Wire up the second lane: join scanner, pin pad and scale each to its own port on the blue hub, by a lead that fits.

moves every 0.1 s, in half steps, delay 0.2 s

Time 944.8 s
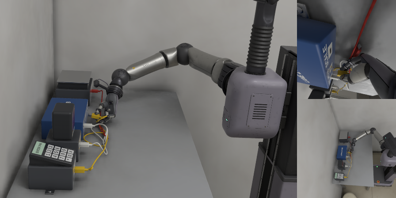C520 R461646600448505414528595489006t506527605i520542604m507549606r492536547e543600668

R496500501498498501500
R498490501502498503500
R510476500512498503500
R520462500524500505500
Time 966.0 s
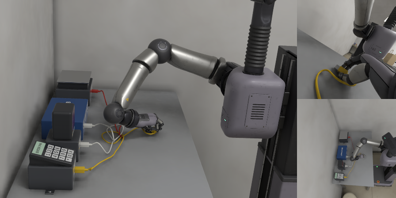C520 R513654594530582549591460510013t514528604i520554605m505554605r492535549e515585614

hold
Rr500501499
hold
hold
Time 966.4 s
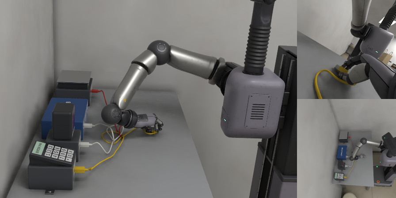C520 R514654594536580547590457505011t514529603i520553605m505553605r492536548e515587615

R502474499
R500444500
R494412502496490505500e523434508
R489398506491478512500e536410495
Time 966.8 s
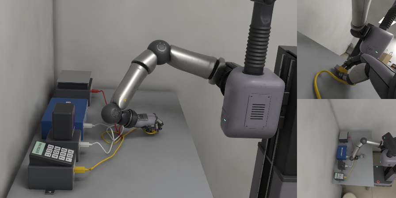C520 R514651594536581547590457505012t514529603i520553605m505553605r492536547e516585615

R485402506488466517500e543404490
R480418507487460520500e542418493
R476436508488458521500e537436499
R474452509488458521500e536446498
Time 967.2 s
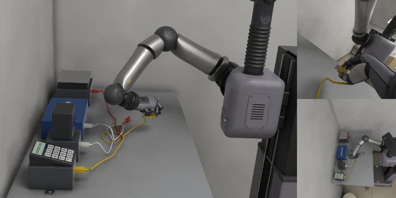C520 R511635595522586547591465522012t514529603i520553605m505553605r492536547e522570615

R472462509490458520500e538448494
R472470509490458520500e539448488
R470476507490458520500e539450488
R469482508490456520500e536458498
